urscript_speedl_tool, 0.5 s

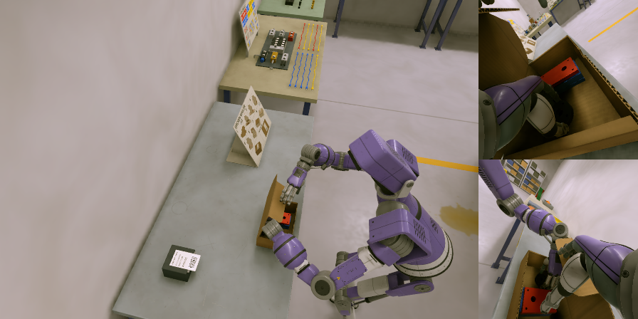R 270 1232 995, -19 95 -26, -54 -32 -78, 96, tips 15 -13 123, 23 105 125, 4 106 125, -12 111 120. L 178 1405 908, -4 100 1, -7 1 -100, 46, tips 14 -17 124, 21 -79 125, 3 -77 125, -13 -72 121. Base. Camera 2202, 1 71 71, 100 -2 0

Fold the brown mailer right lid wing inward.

speedl(in_tool([-0.059, 0.016, 0.027, 0.00, 0.00, 0.00]), a=5) # right
rq_move(0) # right
set_thumb([0.000, 0.000, 0.000]) # right
set_index([0.000, 0.000, 0.000]) # right
set_middle([0.000, 0.002, 0.000]) # right
set_ring([-0.001, -0.006, 0.002]) # right
speedl(in_tool([0.000, 0.000, 0.000, 0.00, 0.00, 0.00]), a=5) # left
rq_move(172) # left
set_thumb([0.000, 0.000, 0.000]) # left
set_index([0.000, 0.000, 0.000]) # left
set_middle([0.000, 0.000, 0.000]) # left
set_ring([0.000, 0.000, 0.000]) # left
set_base([0.000, 0.000, 0.000])
